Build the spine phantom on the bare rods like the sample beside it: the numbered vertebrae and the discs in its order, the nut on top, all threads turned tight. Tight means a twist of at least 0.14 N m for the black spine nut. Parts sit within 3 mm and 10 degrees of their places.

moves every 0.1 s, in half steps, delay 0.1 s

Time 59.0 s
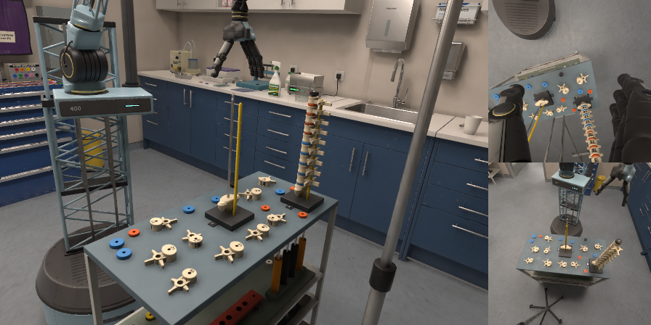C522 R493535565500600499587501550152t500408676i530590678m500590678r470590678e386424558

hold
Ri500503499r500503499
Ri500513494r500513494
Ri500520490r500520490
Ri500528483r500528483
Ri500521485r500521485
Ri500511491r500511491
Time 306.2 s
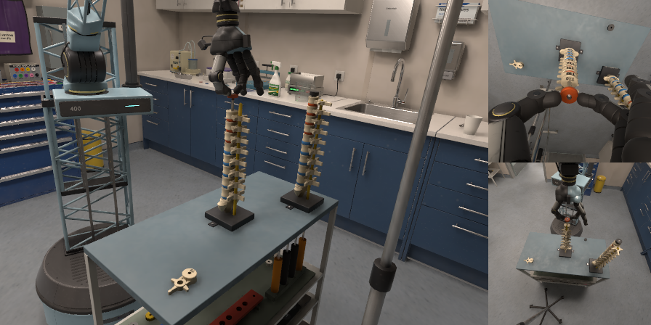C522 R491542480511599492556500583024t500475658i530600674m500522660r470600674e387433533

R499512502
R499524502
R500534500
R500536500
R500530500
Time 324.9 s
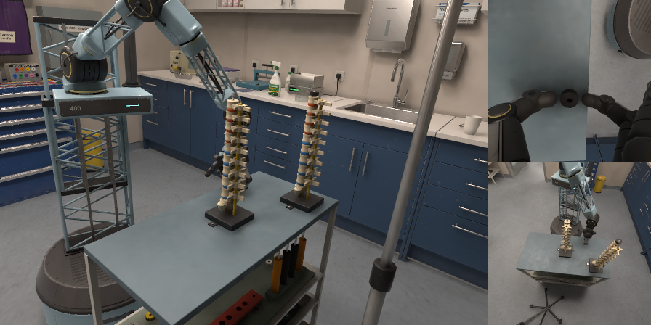C522 R495640536499600500431500572038t500468658i530625657m500530660r470624658e429481511

Rt500504500m500497500r500501499
Rt500507500m500494500
Rt500510500m500490500
Rt500499500i500499501m500499500
Rt500500499i500496503m500497498r500497503
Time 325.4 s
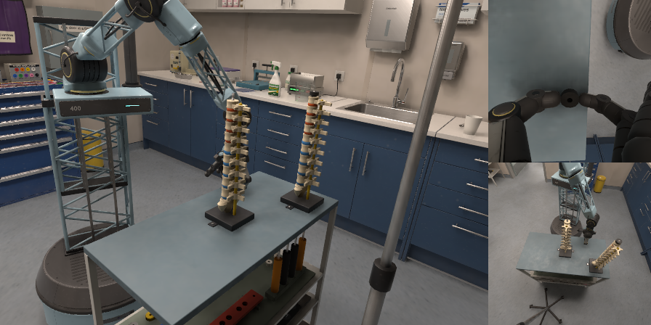C522 R495640536499600500431500572027t500474658i530625657m500524660r470625657e429480511

Rt500501498i500493506m500495497r500493506
R500498500i500493506r500493506
R500494500t500504499i500492506m500495499r500492506
R500486500t500504499i500492506r500492506
R498476499i500492506m500495499r500492506
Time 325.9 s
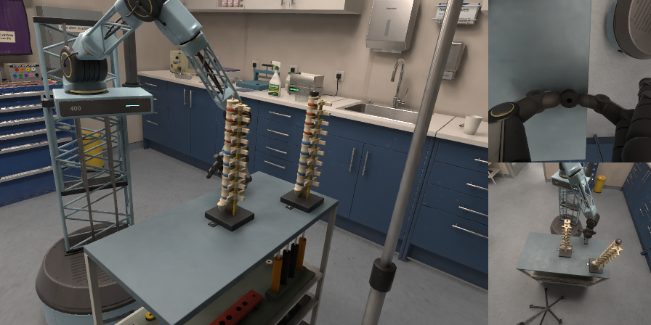C522 R495639536499600500431500572026t500474657i530614665m500523659r470615665e429480511

R498466499t500504499i500492505m500494498r500492505
R498458499i500492505r500492505
R500462500499500502500t500504499i500492505r500493504
R502472501i500492504r500493504
R502486501
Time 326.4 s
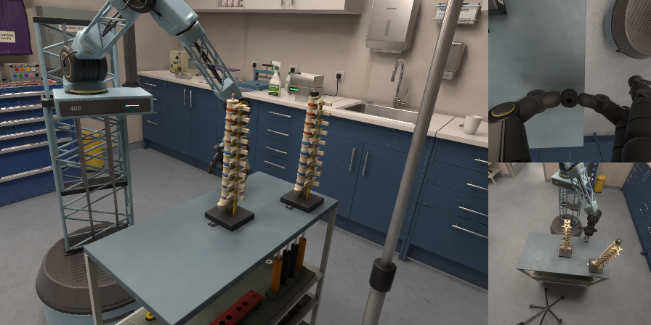C522 R495630536499600499431500572025t500475657i530602673m500523659r470603672e425474512

Ri500496502r500495502
Ri500495502r500496502
hold
Rr500496502
R498492499
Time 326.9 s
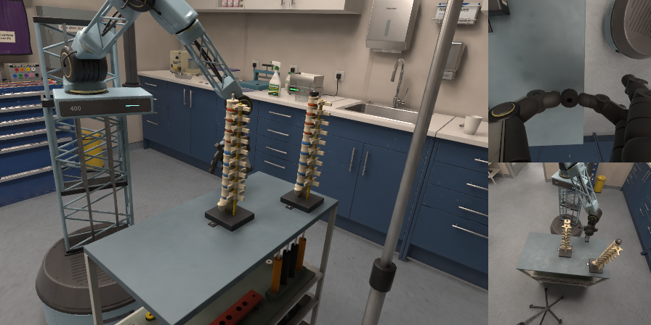C522 R495630536499600499431500572025t500475658i530595676m500523659r470597676e425474512

R498478499
R500452500497500501500
R501420498497500503500
R499394496493500508500
R499380489490500511500
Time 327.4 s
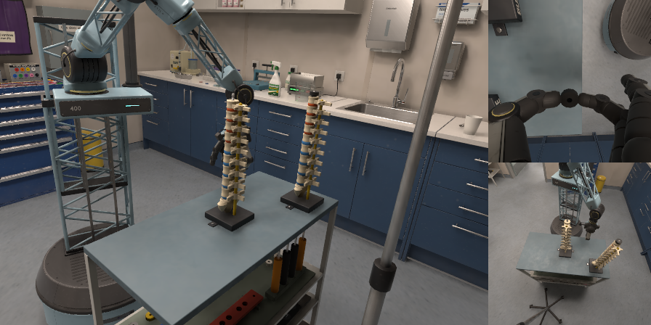C522 R495615536497600497431500572025t500475658i530595676m500523659r470595677e419465514

R500376485487500515500
R500374481484500518500
R499374477481500519500
R498374474481500519500
R497376470483500520500
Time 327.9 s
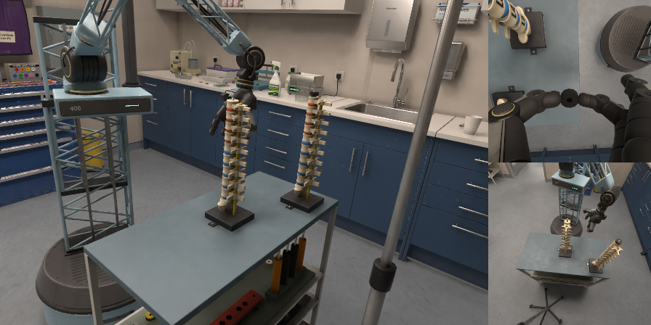C522 R495583531483597483431500572025t500475658i530595676m500523659r470595677e412451525

R497378463484500518500
R496380459487500513500
R496380455491500508500
R495380450
R496380448503500499500
